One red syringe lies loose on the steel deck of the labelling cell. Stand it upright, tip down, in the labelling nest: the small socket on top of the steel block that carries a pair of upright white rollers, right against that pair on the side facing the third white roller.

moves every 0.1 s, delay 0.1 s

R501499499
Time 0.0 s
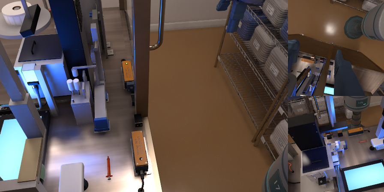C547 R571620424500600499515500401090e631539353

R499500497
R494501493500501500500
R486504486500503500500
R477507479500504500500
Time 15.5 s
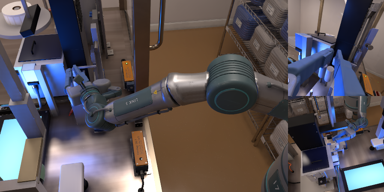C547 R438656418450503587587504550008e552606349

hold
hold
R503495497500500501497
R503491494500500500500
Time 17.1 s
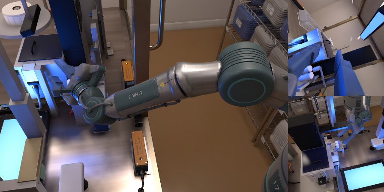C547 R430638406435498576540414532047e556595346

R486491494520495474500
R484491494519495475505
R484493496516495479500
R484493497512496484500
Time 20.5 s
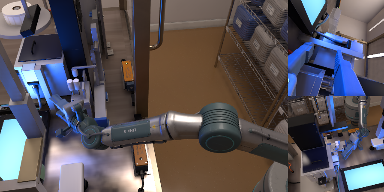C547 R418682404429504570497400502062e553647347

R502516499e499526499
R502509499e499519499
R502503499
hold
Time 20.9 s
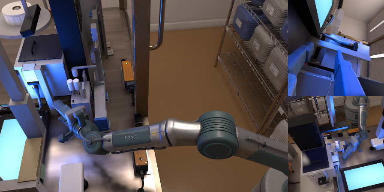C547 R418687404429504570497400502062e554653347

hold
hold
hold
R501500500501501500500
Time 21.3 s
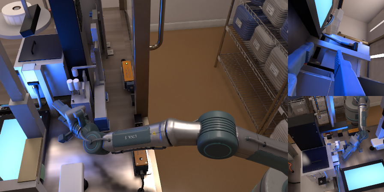C547 R418687404429504570497400502062e554653347

R501500502501502500500
R501502504501504501500
R501502507501505502500
R501504508501506502500
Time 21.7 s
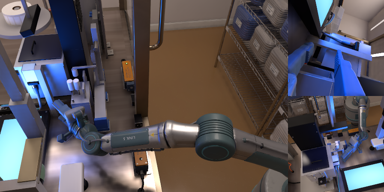C547 R418688406432502573498400501062e552658347

R502504509502507501500
R503504509502508501500
R503504509502507502500
R503504508502507502500
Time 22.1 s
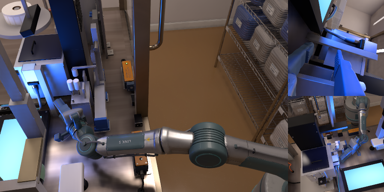C547 R418691410440500580499400499062e549669347

R504503508502506502500
R504503505501505501500
R505501503501503501500
hold
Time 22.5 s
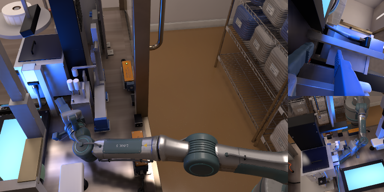C547 R418693413445498584500400498062e547683347

hold
hold
hold
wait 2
R505498500500501500500
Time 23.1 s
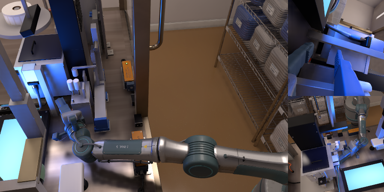C547 R418693413446497584501400497062e547683347

R506498500500502500500
R506499500
R507499500500502500500
R508498501
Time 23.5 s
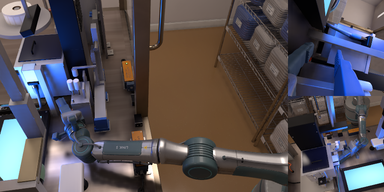C547 R419693414448498585500400497062e547686346

R507500500500502501500
R507497500501502501500
R507502500500502500500
hold
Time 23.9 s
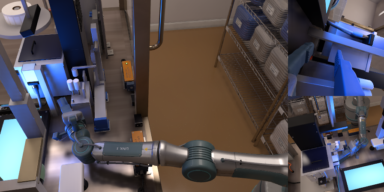C547 R420693414450497586501400497062e547690346

R506499499
R505500499
R504500498
R504500499
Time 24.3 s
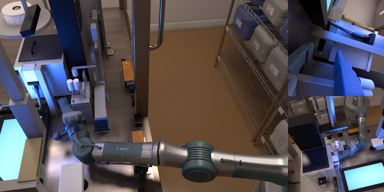C547 R420694414450498587501400497062e547690346

R505500499e499515500
R505501499e500509499
Re500494499
R504497499e501501500
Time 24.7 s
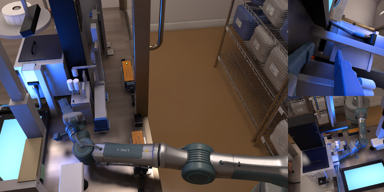C547 R420695414450498587501400498061e547692346

Re501511500
hold
hold
hold
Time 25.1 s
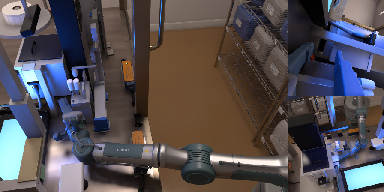C547 R420694415450498587501400498062e547694346

hold
hold
hold
hold
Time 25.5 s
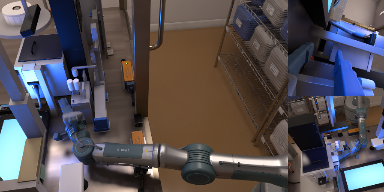C547 R420694415450498587501400498061e547694346

R504499498e501495498
R504500498501500500500e501489500
Re500489500
hold
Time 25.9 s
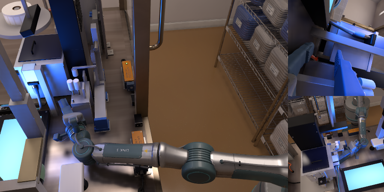C547 R420695414450497587501400497061e547691346

R504498498500499500500
R503499498
R503498498499499500500
R503500498499499500500
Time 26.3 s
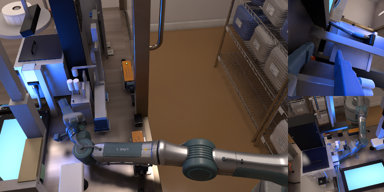C547 R420695414449497586500400497061e547688346

R503497497500498500500
R503498496500497500500
R502498496
R502498496499498499500
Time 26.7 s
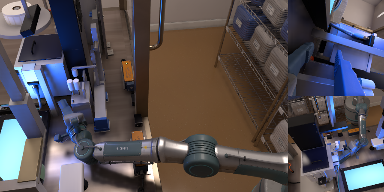C547 R420695413447497585501400497062e548680346

R501499496499497499500
R502497496499496500500
R502498496499497500500
R501498495500497499500
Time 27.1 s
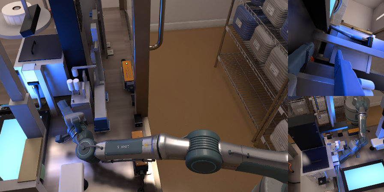C547 R420695412443499582500400498062e548674347

R500499494500496499500
R501498494499496500500
R502498494499496500500
R501498494499496500500
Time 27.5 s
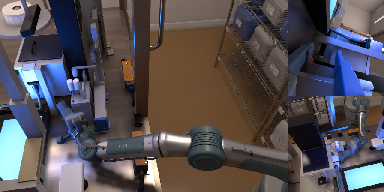C547 R419695410439499579500400499062e549669347

R501499494499496499500
R501498494500496499500
R502498493500497500500
R502498494500497500500
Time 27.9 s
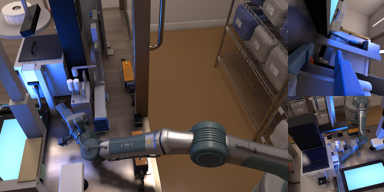C547 R419695408435500576499400499062e551664347

R502498493499497499500
R502498494499496499500
R502498493
R502499494500497500500
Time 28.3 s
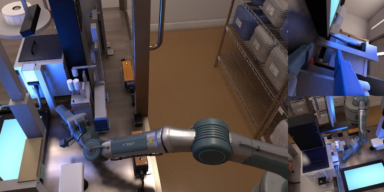C547 R419695405432501573498400500062e552660346

R501499493500497500500
R502497494500497500500
R502497493499497500500
R503498493499497499500
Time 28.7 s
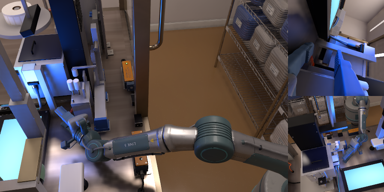C547 R419695403429502570498400501062e553657346

R502499495500498499500
R502498498
hold
hold
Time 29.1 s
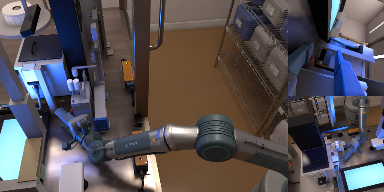C547 R419695402427503569497400501062e553656346

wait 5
R502497500
R501496501
R501494503500501501500
R501494505500502501500
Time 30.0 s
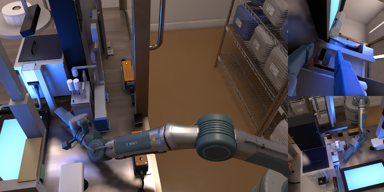C547 R419694403428502569498400501062e553656346

R500494508501504501500
R500495510501506501500
R500497510501506501500
R500497510501507501500
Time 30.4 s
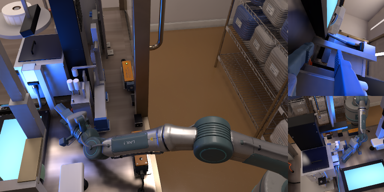C547 R418693407432501574499400500062e551661347

R501497510502507501500
R502498510502507502500
R503497510501507502500
R504498509501507501500
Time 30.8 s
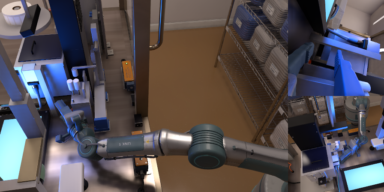C547 R418693411440499580500400499062e549672347

R504498507501506501500
R504499505501505501500
R505499503501503501500
R505499501501502501500
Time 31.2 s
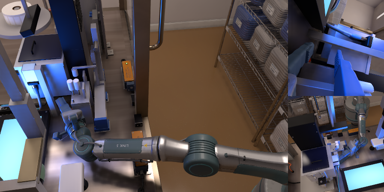C547 R418694414446498584500400498062e547684347

hold
hold
hold
hold
